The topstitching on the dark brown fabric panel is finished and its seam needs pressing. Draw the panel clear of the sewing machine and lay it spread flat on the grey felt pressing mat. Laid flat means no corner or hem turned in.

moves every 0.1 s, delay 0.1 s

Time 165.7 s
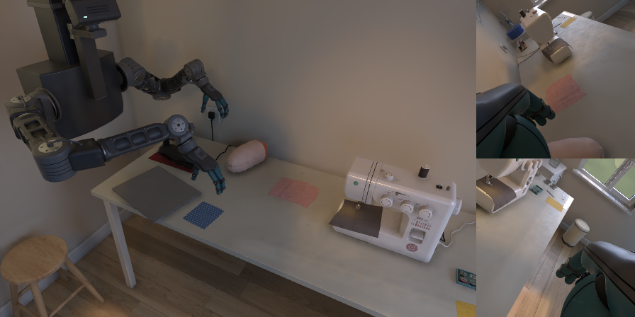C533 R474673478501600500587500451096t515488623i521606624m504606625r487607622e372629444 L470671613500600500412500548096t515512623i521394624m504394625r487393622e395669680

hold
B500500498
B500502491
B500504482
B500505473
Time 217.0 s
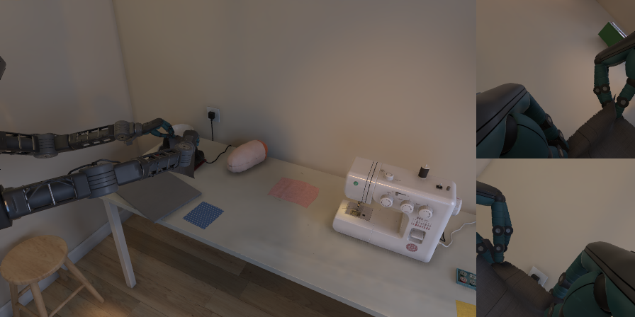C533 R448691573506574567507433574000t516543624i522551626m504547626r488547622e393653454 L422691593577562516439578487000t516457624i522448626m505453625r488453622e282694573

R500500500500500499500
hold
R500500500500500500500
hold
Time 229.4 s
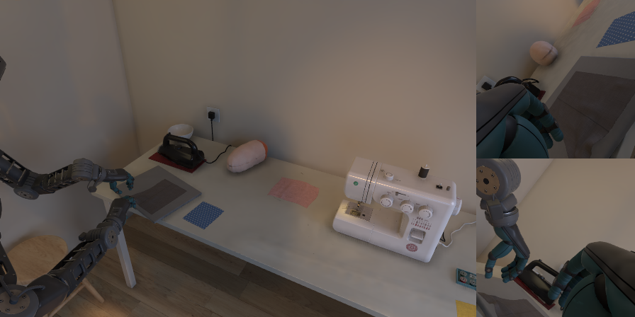C533 R395712485506574568506432573028t515526624i521568625m504568625r487568622e378666350 L375730539503596529416518449027t515474624i521432625m504432625r488432621e273723540

L499518503
L499510502
hold
hold
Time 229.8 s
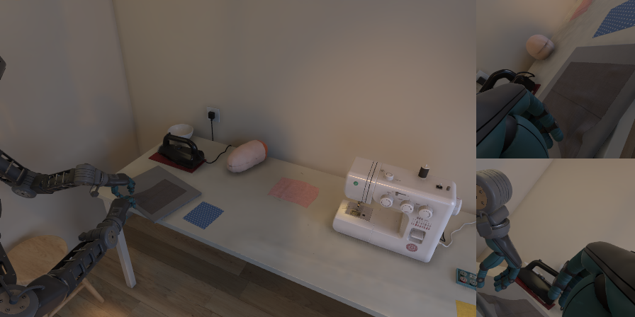C533 R395712484506574568506432573028t515526624i521568625m504568625r487568622e378666350 L375736540503596528416518449027t515474624i521432625m504432625r488432621e270723540

hold
L499504501
L497508503
L496511504500500501500
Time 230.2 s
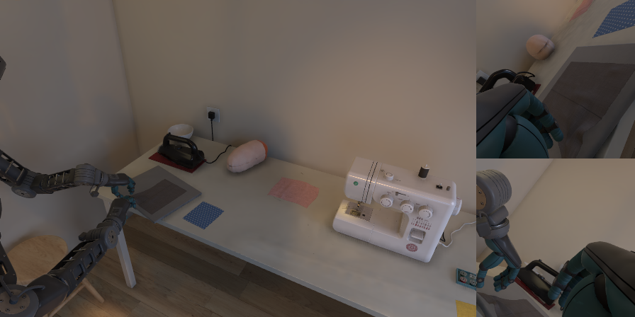C533 R395712484506574568506432573028t515526624i521568625m504568625r487568622e378666350 L374737540503596528416518449027t515474624i521432625m504432625r488432621e269724540

L496511504
L497510504
L497508504499500500500
L498505503
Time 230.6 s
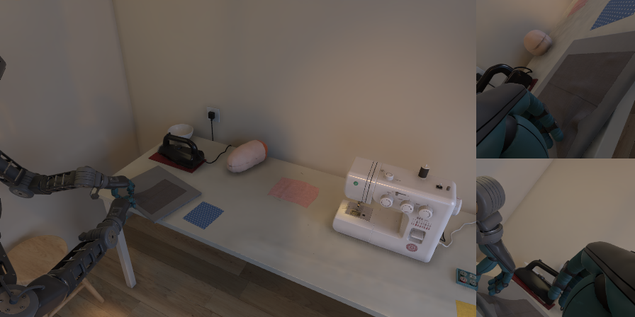C533 R395712484506574568506432573028t515526624i521568625m504568625r487568622e378666350 L373741542503596528416517449027t515474624i521432625m504432625r488432621e266724541

L499502501
hold
hold
L500500500
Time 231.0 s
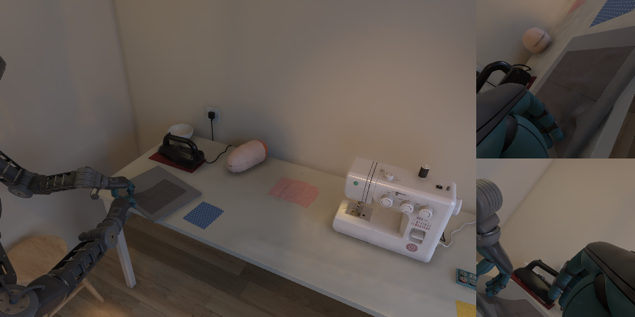C533 R395712484506574568506432573028t515526624i521568625m504568625r487568622e378666350 L372742542502596528416517449027t515474624i521432625m504432625r488432621e266724541

L500501500
L500502501
hold
L500501501
L500501500
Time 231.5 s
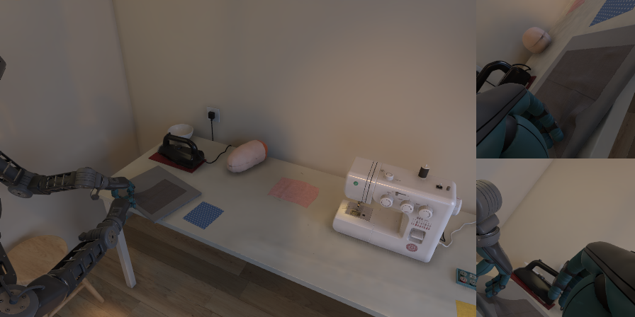C533 R395712484506574568506432573028t515526624i521568625m504568625r487568622e378666350 L372743543502596528416517449027t515474624i521432625m504432625r488432621e266724541

L500502500
hold
L499501501
L497502503
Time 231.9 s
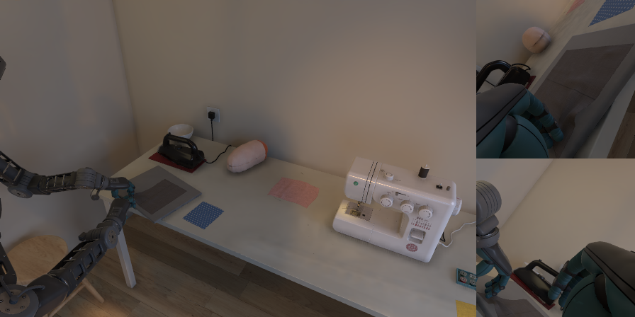C533 R395712484506574568506432573028t515526624i521568625m504568625r487568622e378666350 L372743543503596528416517449027t515474624i521432625m504432625r488432621e265724541

L496502505
L495502505
L495501505i500501500
L494501505
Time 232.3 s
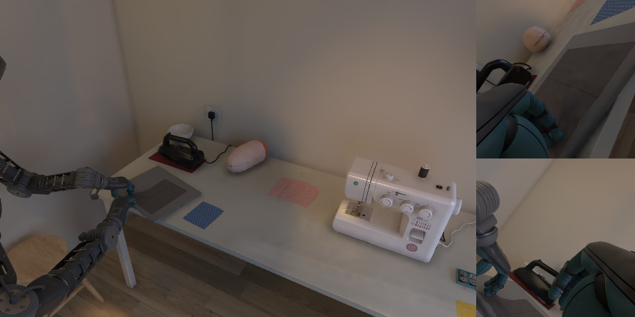C533 R395712484506574568506432573028t515526624i521568625m504568625r487568622e378666350 L371743544503596528416517449027t515474624i521431625m504432625r488432621e263724542

L495501504
hold
hold
hold
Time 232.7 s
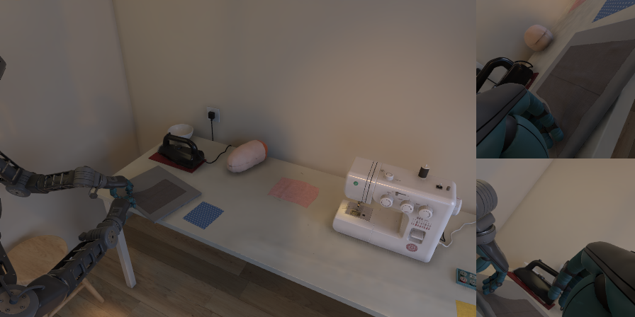C533 R396712484506574568506432573028t515526624i521568625m504568625r487568622e378666350 L370743545503596528416517449027t515474624i521432625m504432625r488432621e262724542

L500493500
L500485500
L501477499
L500472497500500499500
L499469491500502497500
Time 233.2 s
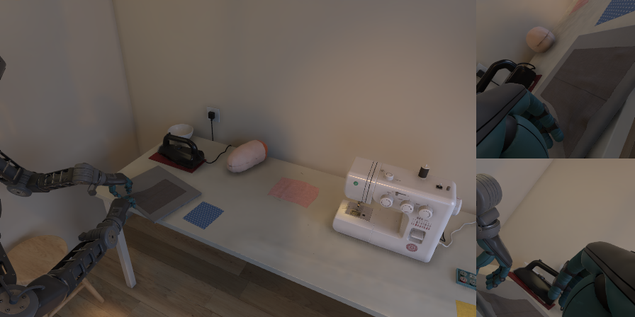C533 R395712485506574568506432573028t515526624i521568625m504568625r487568622e378666350 L370737545503596528416517449027t515474624i521433625m504432625r488432621e265723542

L498469485499504495500
L498470479498505492500
L497470475497506490500
L497471472497507489500e496501498
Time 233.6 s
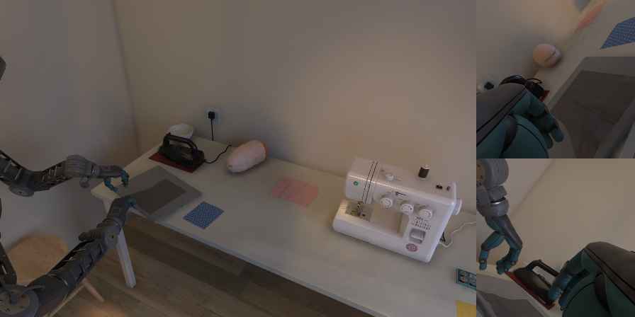C533 R395712485506574568506432573028t515526624i521568625m504568625r487568622e378666350 L370724538513596525415524454027t515474624i521433625m504432625r488432621e265724541

L497471472497507489500e497501499
L497472474497507490500
L497475475497506491500
L498480480498505492500
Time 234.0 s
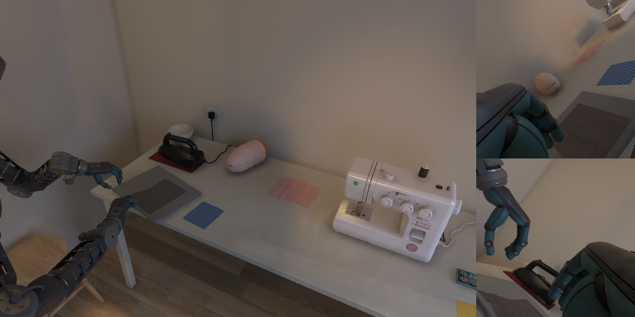C533 R395712485506574568506432573028t515526624i521568625m504568625r487568622e378666350 L369711527530593519415535461027t515474624i521433625m504432625r488432621e264724540

L499486486499504494500
L500493494
L500498498
hold
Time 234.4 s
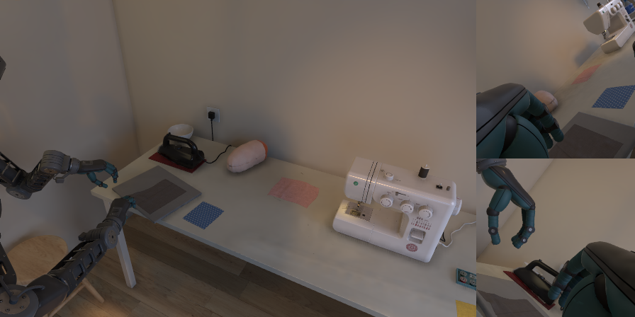C533 R395712484506574568506432573028t515526624i521568625m504568625r487568622e378666350 L369706522537591517416541464027t515474624i521433625m504432625r488432621e265725539

hold
hold
hold
hold
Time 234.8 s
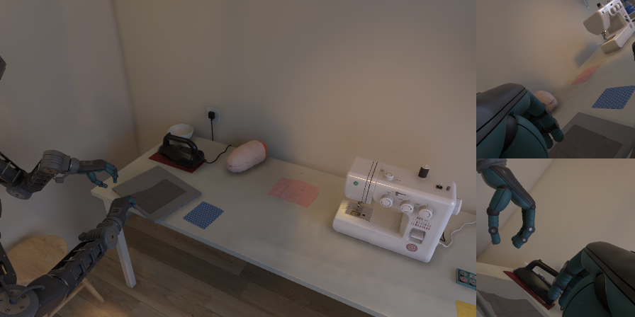C533 R395712484506574568506432573028t515526624i521568625m504568625r487568622e378666350 L369706521537591517416541464027t515474624i521433625m504432625r488432621e264725539

hold
hold
hold
hold
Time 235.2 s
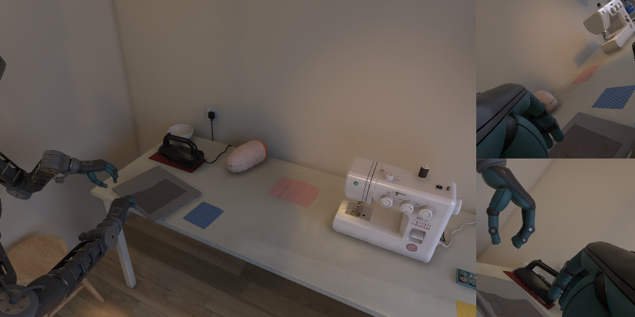C533 R395712484506574568506432573028t515526624i521568625m504568625r487568622e378666350 L369706521537591517416540464027t515474624i521433625m504432625r488432621e264725539

done
